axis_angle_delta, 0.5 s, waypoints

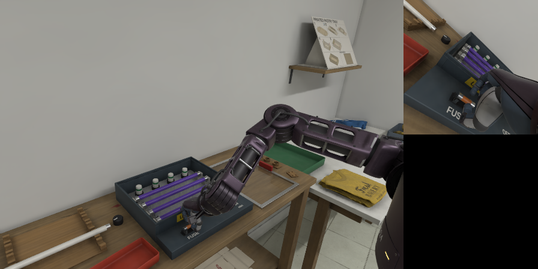R 565 -49 51, 8 -5 -100, 86 -51 9, 10, tips 14 24 90, 15 54 91, 5 37 57, -8 34 51, -18 34 45. Base. Camera 307 511 591, 36 -85 -38, -91 -40 4

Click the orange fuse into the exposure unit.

position: -1.3 0.8 -0.6; rotation: 0.56 0.83 0.00 5.3; gripper: 0.9; thumb: 0.0 0.1 0.1; index: 0.0 0.1 0.0; middle: 0.0 0.0 0.4; ring: 0.0 0.0 0.4; little: 0.0 0.0 0.3
base: 0.0 0.0 0.0
